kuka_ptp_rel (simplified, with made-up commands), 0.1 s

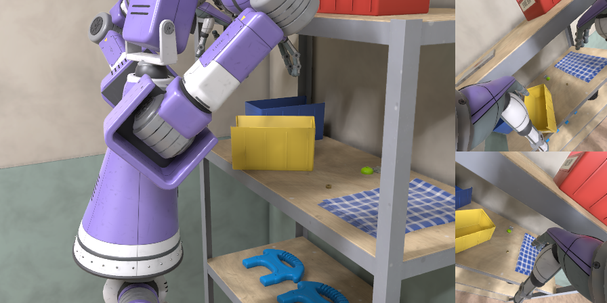R joints 142 15 -81 113 -78 97 -81, 286 53 333, 0 0 -100, 100 0 0, 96, tips 15 -12 123, 21 106 124, 4 106 125, -13 107 122. L joints 48 117 16 129 123 -87 41, 217 282 360, 0 0 -100, -100 0 0, 71, tips 15 12 123, 15 -105 124, 6 -43 76, -10 -40 67. Torso joints 541. Camera -107 -1168 526, 22 93 -29, 97 -23 -2

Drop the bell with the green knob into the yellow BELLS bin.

R: PTP_REL {A1 -0.01, A2 -0.09, A3 -0.03, A4 -0.10, A5 -0.03, A6 -0.01, A7 -0.03}
L: PTP_REL {A1 2.05, A2 -2.94, A3 -2.29, A4 0.45, A5 -1.59, A6 -1.14, A7 -1.38}
L: GRIP(58.7)
L: SET_thumb({thumb_x 0.0, thumb_y -4.9, thumb_z 0.0})
L: SET_index({index_x 0.8, index_y 5.4, index_z 0.1})
